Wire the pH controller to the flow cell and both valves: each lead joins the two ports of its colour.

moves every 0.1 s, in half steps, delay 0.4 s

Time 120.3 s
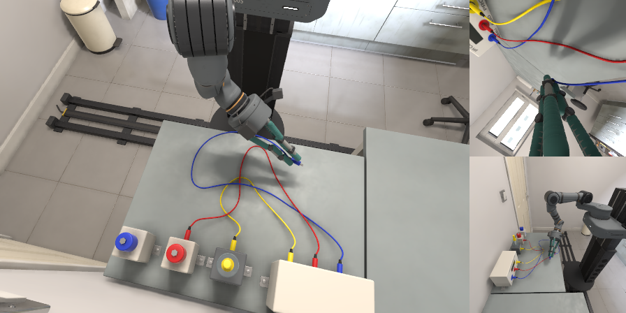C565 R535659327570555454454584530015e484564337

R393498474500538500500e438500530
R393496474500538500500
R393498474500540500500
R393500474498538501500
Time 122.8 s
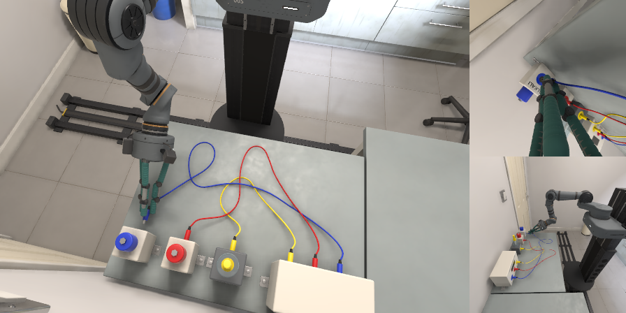C565 R444667293487555417509584554015e450568346

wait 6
R501500496500502500500
R499500490
R499500488
R499498488
R498498486
R498500486
R496500485
R496500485
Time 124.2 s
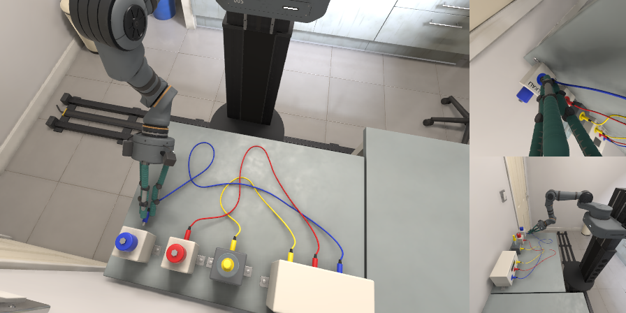C565 R444667291486555417509584554015e451567345

R498498484
R497496482
R497496476
R496496472
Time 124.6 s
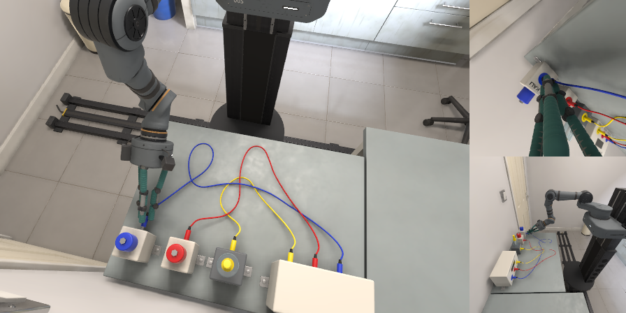C565 R443667288486555418509584554015e451567345

R497494468
R498494469
R498494469
R498494471
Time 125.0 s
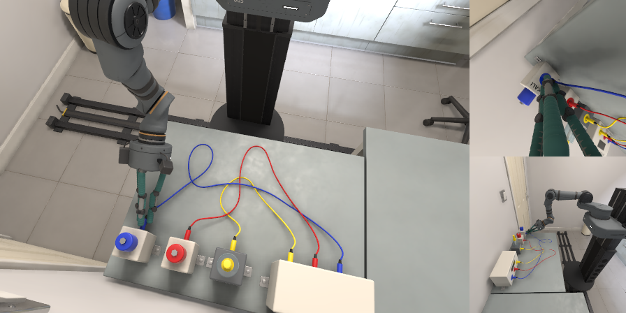C565 R443667286486556418510583555015e452566344

R498496480
R500498492
R501500498
R501500504496500501500
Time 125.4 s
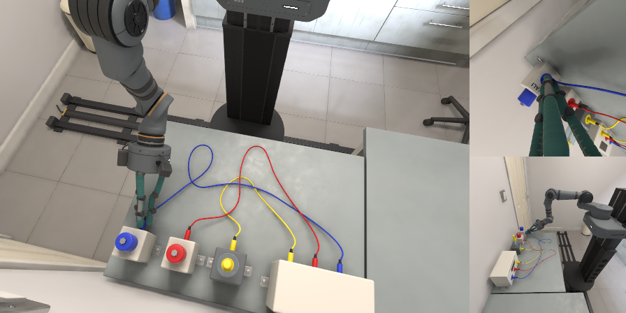C565 R443667285486557419510582557015e452565344

R502500506
hold
hold
hold
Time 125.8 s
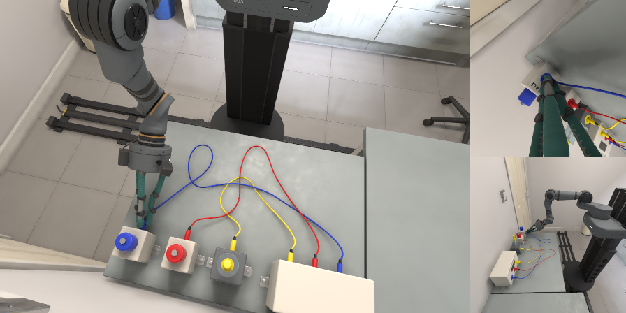C565 R443667285486555418509583554015e452567344

hold
hold
hold
R501500502500500500500
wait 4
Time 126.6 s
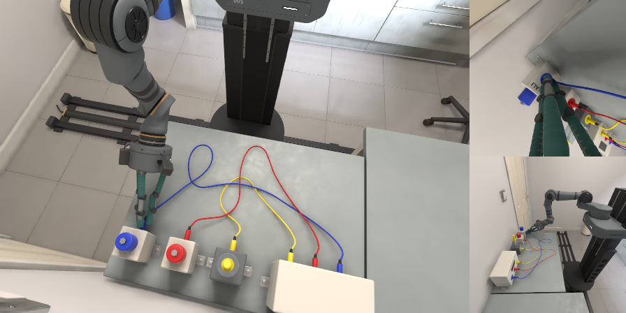C565 R443667285486555417509584554015e452567344

R501500504500500500511
hold
R501500504
R501496502500500500516
R501476512
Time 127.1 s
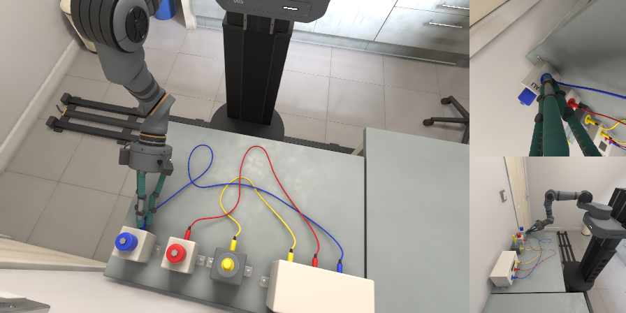C565 R443667286486554417509584554017e452567344

R505454526502500499500
R507436542510500499500
R511430555518500497500
R513430563526502495500
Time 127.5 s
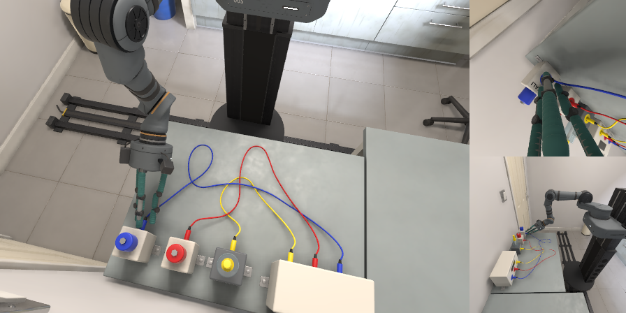C565 R443665287486555417509584554037e452565345

R514438565528502494500
R511450553524502495500
R507466540516502498500
R503484520510500497500
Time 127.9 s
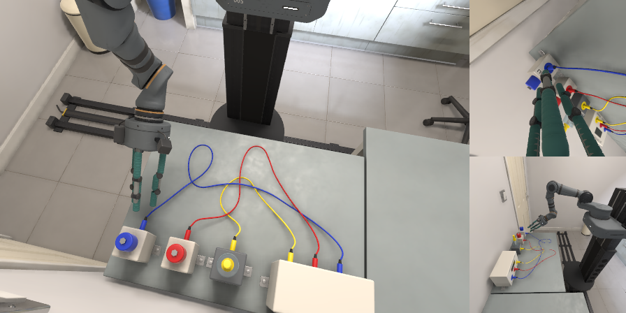C565 R445651298486564425511577563039e453544349

R502496506
hold
hold
hold
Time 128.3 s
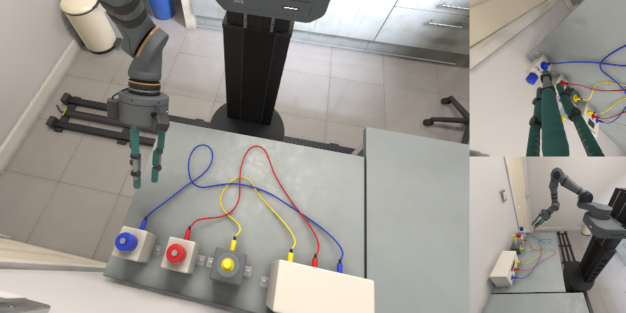C565 R447643307487574434514568572039e456529355

hold
hold
hold
hold
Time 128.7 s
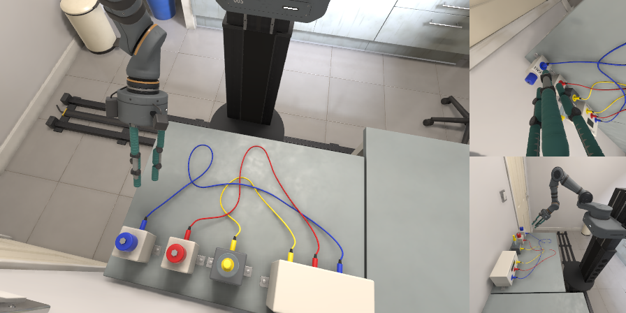C565 R447643307488574434514567573039e455529355

hold
hold
hold
hold
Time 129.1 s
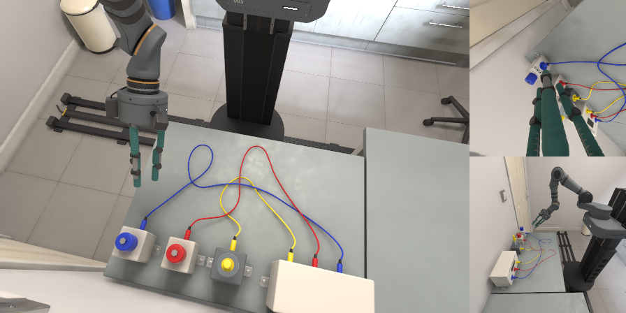C565 R447643307488574434514567573039e455529355

done
